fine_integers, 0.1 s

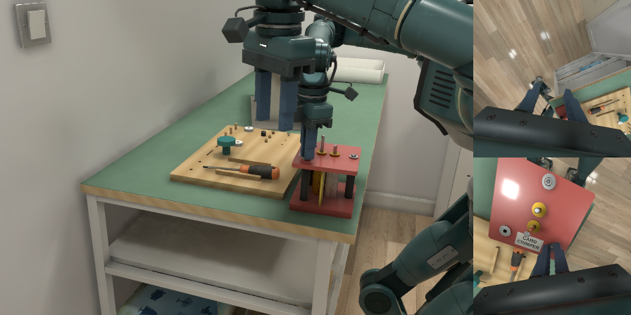R 379 42 933, 0 0 -100, -49 87 0, 10. L 423 345 1105, 0 -1 -100, 69 -73 0, 46. Base. Camera 351 989 1310, 18 -90 -39, -98 -20 1
37916,4229,93317,7897,-30389,-42,980,42281,34509,110509,29137,11602,-15,4627,0,0,0

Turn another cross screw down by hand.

37921,4221,93320,311,-31404,-47,0,42301,34501,110481,29139,11603,-16,4627,0,6,1
